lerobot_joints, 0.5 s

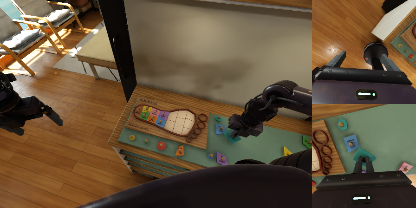R joints 93 104 -118 120 -68 -13 -39, 269 -438 75, 0 0 -100, -61 -79 0, 10. L joints 136 55 -136 115 -74 20 142, 434 287 256, 0 0 -100, 0 -100 0, 110. Torso joints 798. Base. Camera 122 -22 679, 56 -17 -81, -29 -96 0
{"right_j1.pos": 92.6, "right_j2.pos": 103.9, "right_j3.pos": -118.0, "right_j4.pos": 119.9, "right_j5.pos": -67.6, "right_j6.pos": -13.1, "right_j7.pos": -38.7, "right_grip.pos": 9, "left_j1.pos": 135.8, "left_j2.pos": 54.8, "left_j3.pos": -135.6, "left_j4.pos": 114.6, "left_j5.pos": -74.4, "left_j6.pos": 19.7, "left_j7.pos": 142.3, "left_grip.pos": 100, "t1.pos": 798.3, "forward.pos": 0.0, "left.pos": 0.0, "turn_left.pos": 0.0}

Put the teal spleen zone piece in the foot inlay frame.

{"right_j1.pos": 92.2, "right_j2.pos": 81.5, "right_j3.pos": -115.0, "right_j4.pos": 123.5, "right_j5.pos": -70.3, "right_j6.pos": -12.2, "right_j7.pos": 6.8, "right_grip.pos": 0, "left_j1.pos": 135.9, "left_j2.pos": 54.9, "left_j3.pos": -135.6, "left_j4.pos": 114.7, "left_j5.pos": -74.5, "left_j6.pos": 19.7, "left_j7.pos": 142.3, "left_grip.pos": 100, "t1.pos": 798.3, "forward.pos": 0.1, "left.pos": -0.1, "turn_left.pos": 0.0}
